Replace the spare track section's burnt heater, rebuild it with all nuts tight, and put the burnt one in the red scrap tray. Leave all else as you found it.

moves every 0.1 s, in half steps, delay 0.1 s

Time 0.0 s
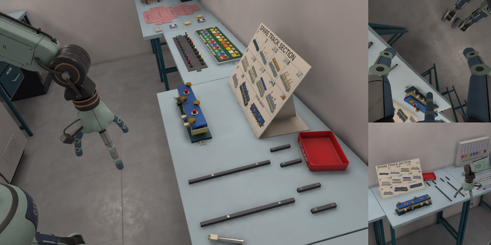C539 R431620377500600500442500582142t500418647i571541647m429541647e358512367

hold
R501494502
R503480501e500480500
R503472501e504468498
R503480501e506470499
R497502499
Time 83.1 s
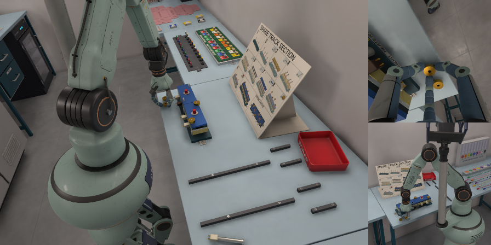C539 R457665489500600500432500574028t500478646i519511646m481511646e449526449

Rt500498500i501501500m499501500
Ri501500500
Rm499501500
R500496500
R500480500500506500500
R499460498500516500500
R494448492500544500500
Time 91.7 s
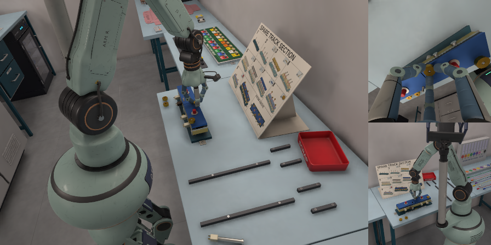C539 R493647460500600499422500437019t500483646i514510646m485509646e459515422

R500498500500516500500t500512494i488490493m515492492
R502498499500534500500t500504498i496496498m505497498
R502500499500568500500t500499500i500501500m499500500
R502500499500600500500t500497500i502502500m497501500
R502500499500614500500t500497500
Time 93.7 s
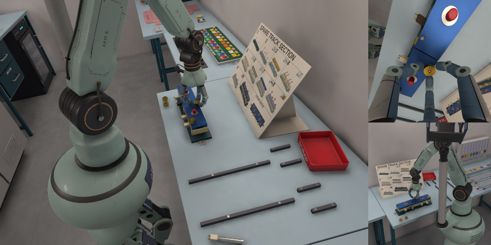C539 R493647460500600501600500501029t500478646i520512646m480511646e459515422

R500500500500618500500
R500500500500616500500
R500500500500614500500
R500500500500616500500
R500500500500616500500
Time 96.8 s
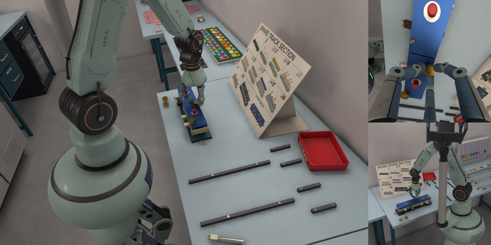C539 R493647460500600501599500516019t500482646i514509646m486510646e459515422

R499498498500386500500
R499500498500386500500
R499498498500386500500
R499498498500386500500
R500498500500386500500
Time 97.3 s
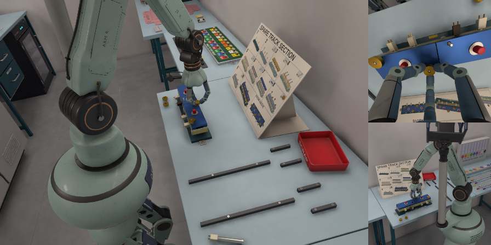C539 R493647460500600501532499595019t500482646i514509646m486510646e459515422

R500498500500384500500
R499498498500386500500
R502498499500386500500
R502498499500386500500
R502498499500386500500
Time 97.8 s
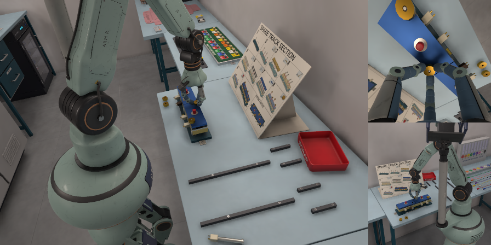C539 R493647460499600500432500573019t500482646i514510646m486510646e459515422

R502498499500386500500
R500498500500386500500i484486489
R500498500500384500500
R502498499500386500500
R502498499502396499500
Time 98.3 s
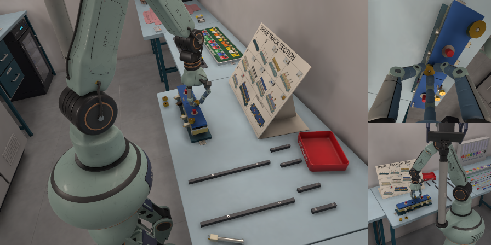C539 R493647460500600499404499473019t500482646i514509646m486510646e459515422

R502498499502434499500
hold
hold
hold
R501498502500514500500t500508496i492493495m509494495
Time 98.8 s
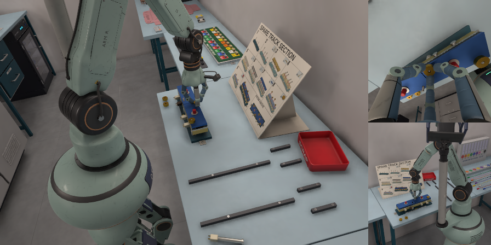C539 R493647460500600500422500438019t500482646i514509646m486510646e459515422

R501498502500532500500t500499500i499500500m501500500
R502498499500568500500t500498500i501501500m498501500
R502500499500600500500t500497500i502502500m497501500
R500500500498612501500
R500500500498616501500
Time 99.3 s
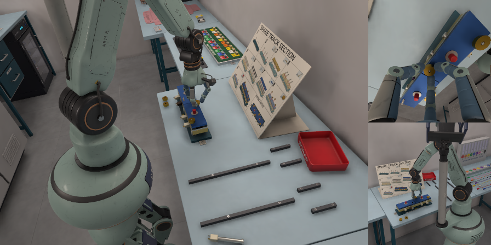C539 R493647460500600500400500492025t500479646i517510646m484513646e459515422

R500500500500618500500m499499500
R500500500500618500500i501500500
R498500501500616500500
R498500501500616500500m499500500
R500500500500616500500t500499500i501501500m498500500
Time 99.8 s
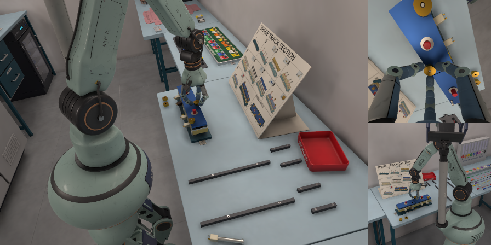C539 R493647460499600500449500586026t500479646i518511646m483511646e459515422

R500500500500616500500
R500500500500616500500i501500500
R500500500500618500500i501500500
R500500500500618500500t500499501m499500501
R500500500500616500500
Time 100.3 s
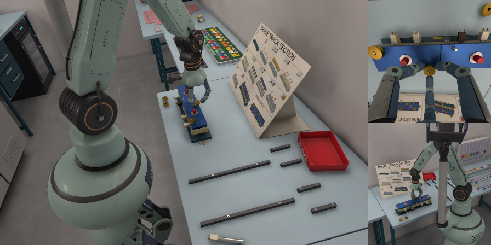C539 R493647460500600501554500584029t500478646i519511646m481511646e459515422

R500500500500616500500
R500500500500616500500
R500500500500616500500
R500500500500614500500
R500500500500616500500
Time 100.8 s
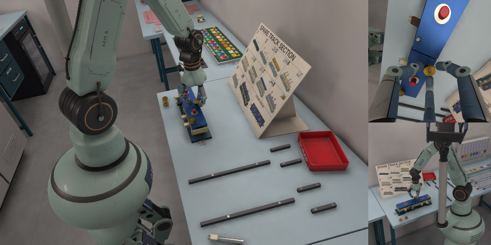C539 R493647460500600501599500489030t500477647i520512646m480512647e458515422

R500500500500616500500
R498500501500614500500
R498500501500616500500
R500500500500618500500
R500500500500616500500
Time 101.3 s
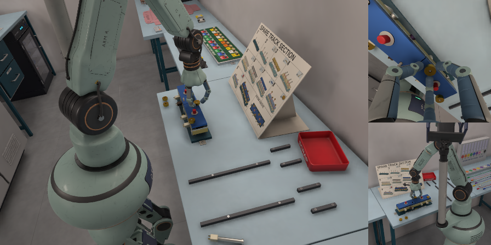C539 R493647460501600500536500407030t500477647i520512646m480512647e458515422

R500500500500616500500
R500500500499606498500
R500500500499568498500
R500500500500526500500
hold
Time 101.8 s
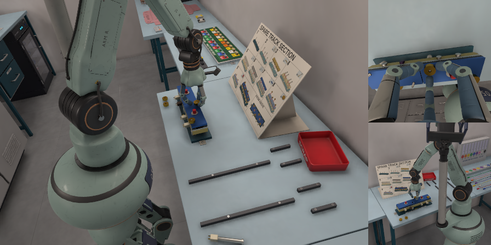C539 R493647460501600500453500412030t500477647i520512646m480512647e458515422

hold
R500500500500498500500t500506500i496498500m505497500
R500500500500496500500
R500500500500494500500t500506500i496498500m505497500
R500500500500488500500t500501499i498499500m505497499
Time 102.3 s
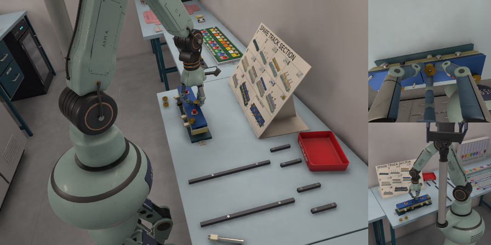C539 R493647460501600500454500411023t500481647i517510647m483510647e458515422

R500500500500472500500t500504498i496497498m506497497
R500500500500452500500t500511495i488492494m513493493
R500500500500422500500t500513494i486490491m516492491
R500500500500398500500i486490492m515493492
R502498499500390500500i485490491m516493491
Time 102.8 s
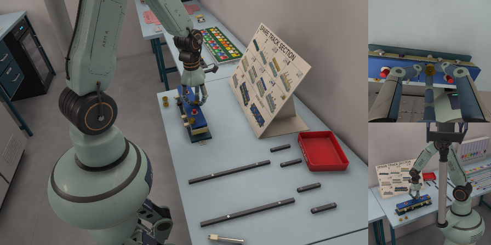C539 R492647460501600500501500400019t500483646i516510646m485508646e458515422

R503498501500388500500t500513494i483488490m518492490
R501498502500388500500t500515493i482487489m520491489
R501498502500386500500i481486488m521491487
R503498501500384500500m521491488
R503498501501384502500
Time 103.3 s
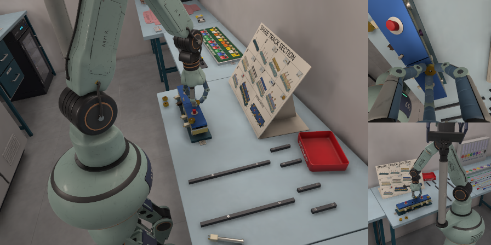C539 R492647460501600500588499453019t500484646i515510646m485508646e458515422

R502498504501384502500
R502498504502386499500
R502498504502386499500
R500498504500388500500t500515492i482486488m522493488
R500498504500386500500
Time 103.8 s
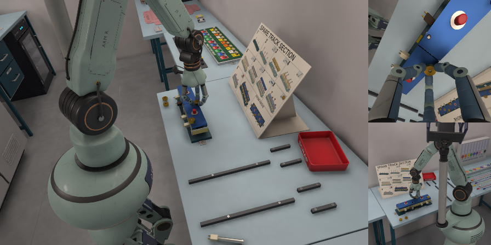C539 R493647460500600501583500556019t500484646i515510646m485507646e459515422

R500498504500384500500
R497498503500386500500
R497498503500386500500
R497498503501386502500
R497498503501388502500
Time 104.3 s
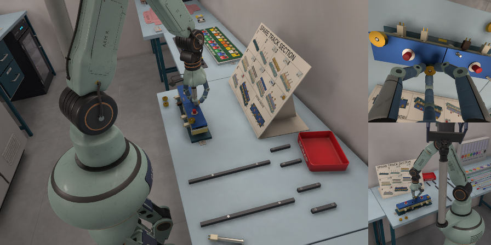C539 R493647460499600500489500599019t500483646i516510646m485508646e459515422

R496498502500386500500
R496498502500384500500
R496498502500386500500
R496498500500388500500
R497498499500386500500
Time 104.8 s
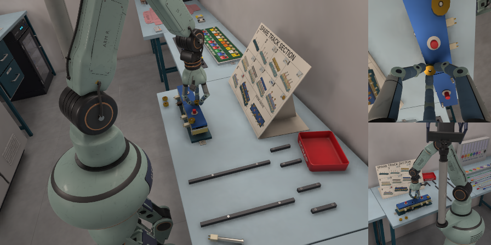C539 R493647461500600499407500537018t500483646i516509646m486508646e459515422

R497498499500386500500
R497498499500386500500
R499498498501394502500
R499498498501434502500
hold
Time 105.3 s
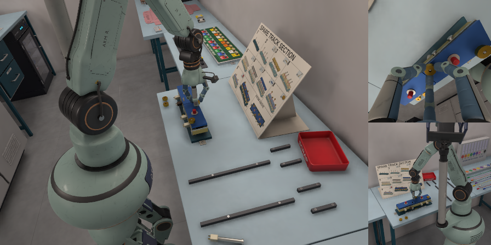C539 R493647461500600499419500441018t500483646i516509646m486508646e459515422

hold
hold
R499498498500514500500t500508497i490493495m511496495
R499498498500532500500t500499500i499500500m501500500
R499498498500566500500t500498500i501501500m498501500
